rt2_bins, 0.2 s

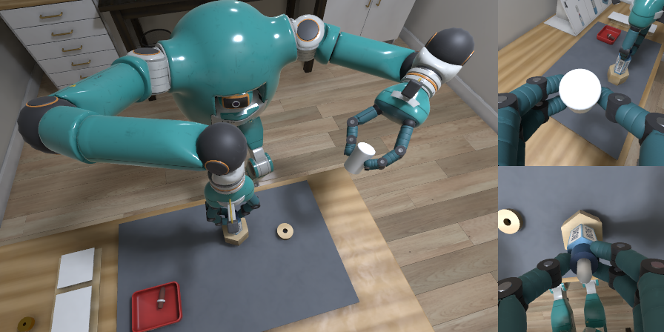R 523 -147 967, 1 0 -100, -18 -98 0, 15, tips 0 -16 144, 12 17 146, -12 16 146. L 551 102 1096, 35 -79 -51, -92 -40 0, 25, tips 0 22 145, 12 -20 146, -12 -21 146. Base. Camera 744 -187 1496, -52 18 -84, 35 94 -1

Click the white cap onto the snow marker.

0 129 128 129 128 128 85 255 128 128 128 128 128 128 128 128 128 128 128 128 128 128 128 235 128 128 128 128 128 128 128 128 128 128 128 128
